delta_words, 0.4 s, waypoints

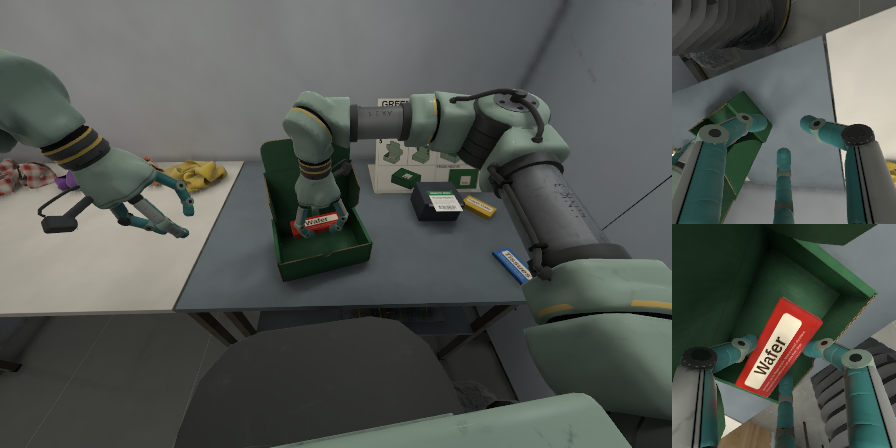R -38 388 367, 0 100 0, 29 0 -96, 53, tips 0 -42 147, 26 17 145, -26 18 145. L -299 303 292, 24 97 10, -94 25 -21, 44, tips 0 29 146, 27 -15 147, -26 -15 146. Base. Head -8 46. Camera 1304, 0 72 69, 100 0 0

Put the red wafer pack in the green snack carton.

R down 42 near 1 tipaway 0 close 15t500513497i502492499m499492499 L right 0 tipaway 0t500500500i500500500m500499500 B500500500
